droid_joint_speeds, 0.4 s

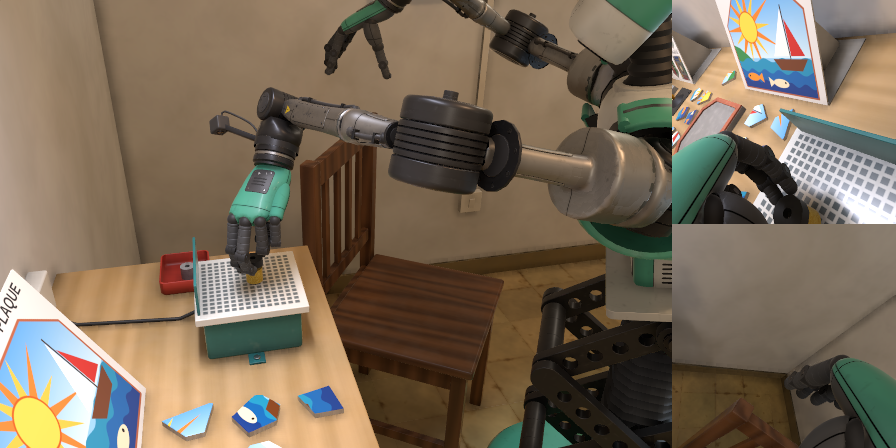R joints 109 41 -66 97 -111 97 -130, 572 -148 296, 0 0 -100, 100 0 0, 96, tips 15 -12 123, 21 106 124, 4 106 125, -13 107 122, -28 104 102. L joints 124 39 -117 84 81 -105 130, 575 304 124, -1 0 -100, 3 -100 0, 33, tips 15 -22 124, 23 -71 126, 6 -70 126, -10 -40 66, -21 -39 59. Torso joints 190. Camera 176 990 593, 32 -82 -47, -93 -36 -1

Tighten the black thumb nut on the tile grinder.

[0.01, 0.00, 0.00, 0.00, 0.00, 0.01, 0.00, 0.00, 0.000, 0.000, 0.000, 0.000, 0.000, 0.000, 0.000, 0.000, 0.000, 0.000, 0.000, 0.000, 0.000, 0.000, 0.000, 0.10, 0.17, -0.04, 0.29, -0.19, 0.22, -0.37, 0.92, 0.001, -0.026, -0.008, 0.000, 0.013, -0.003, 0.000, 0.015, -0.006, 0.000, 0.000, -0.003, 0.000, 0.000, -0.003, -0.004]
